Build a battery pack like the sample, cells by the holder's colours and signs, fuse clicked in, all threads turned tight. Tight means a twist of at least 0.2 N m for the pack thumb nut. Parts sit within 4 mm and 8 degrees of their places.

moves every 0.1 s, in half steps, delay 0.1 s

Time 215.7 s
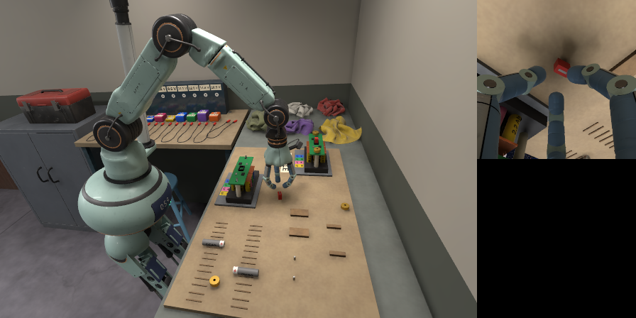C529 R524632437500600500503500400026t500479647i519511646m482510646e458511446

R500510500
R498504501
hold
R500502500
hold
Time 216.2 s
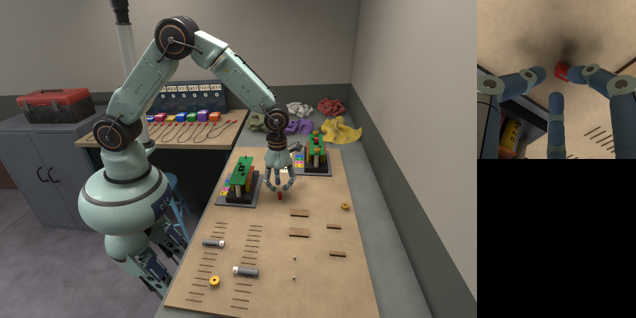C529 R524634437500600500503500400026t500479647i519511646m482510646e460512446

hold
hold
R503522496
R504542494500498500500
R504536494
R501516497
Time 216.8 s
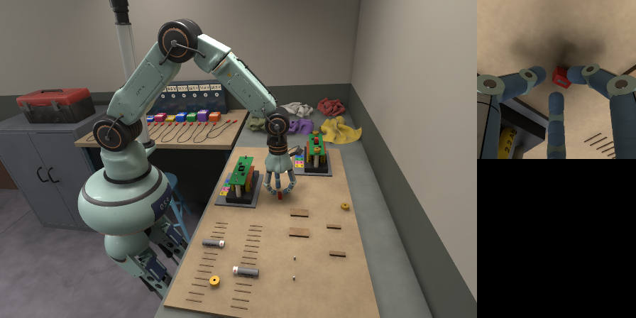C529 R524638436500600500503500400026t500479647i519511646m482510646e462515445

hold
hold
Rt500506500i496498500m504498500
hold
Rt500506500i496498500m504498500
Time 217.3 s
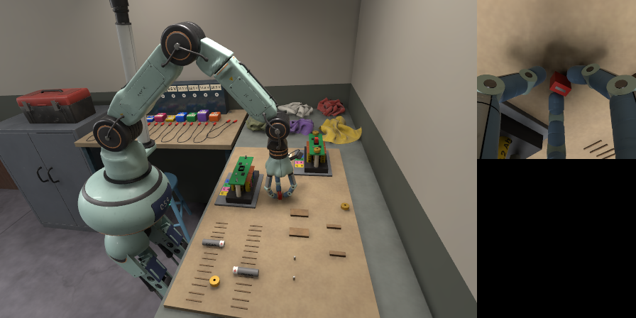C529 R524640436500600500504500400022t500482647i517510647m483510647e463516445

Rt500504500i496498500m504498500
Rt500502499i499499499m502499499
Rt500505497i494497497m506497497
Rt500502499i498499499m502499499
Rt500504499i494497498m505497498
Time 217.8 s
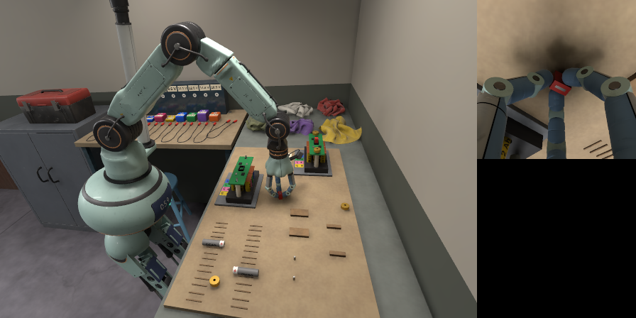C529 R524640436500600500504500400012t500487646i513508646m487507646e463516445

Rt500504499i494497498m506496498
hold
Rt500504498m506497497
R500492500
R500484500
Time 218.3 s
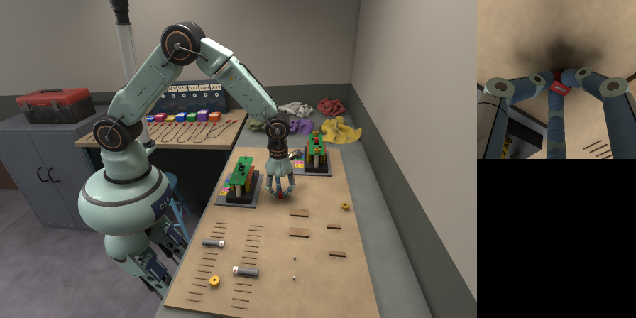C529 R524640436500600500504500400010t500489646i512507646m488506646e463515445

R500474500i494497497
R500470500
R500474500
R500482500m506498497
hold
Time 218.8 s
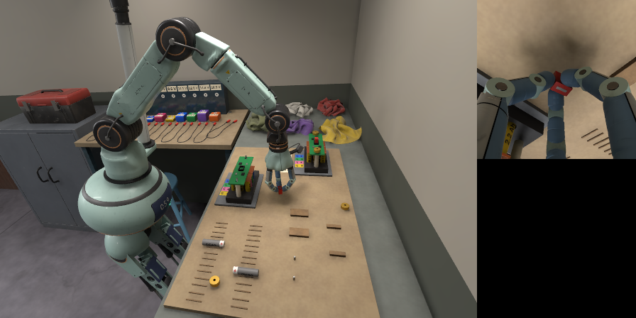C529 R524634436500600500504500400009t500489645i512507646m488506646e460512445

R500498500
hold
hold
R486482507500504500500
R469460518500508500500
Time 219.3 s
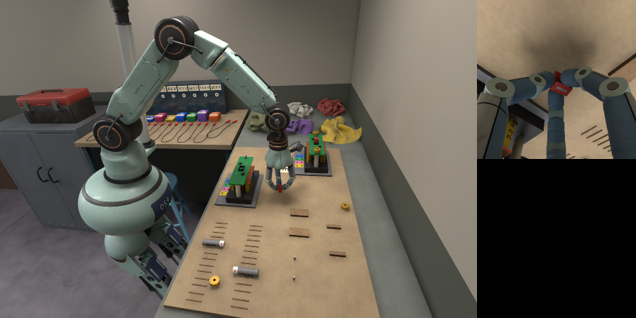C529 R524633436500600500503500400009t500489645i512507646m488506646e460512445

R447438528499512498500
R431426536499516498500
R419422540499518498500
R416428542499516498500i493498497m506499498
R420440542500516500500
